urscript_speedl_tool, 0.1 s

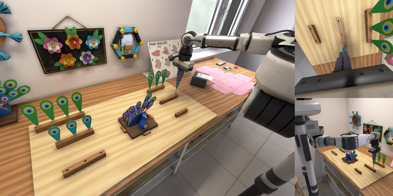R 218 370 714, 0 100 1, -59 -1 81, 1. Base. Camera 527, 5 59 80, 100 -8 0

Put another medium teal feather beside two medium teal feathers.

speedl(in_tool([0.207, -0.025, -0.060, -0.02, 0.13, 0.02]), a=5)
rq_move(255)
set_base([0.000, 0.000, 0.00])
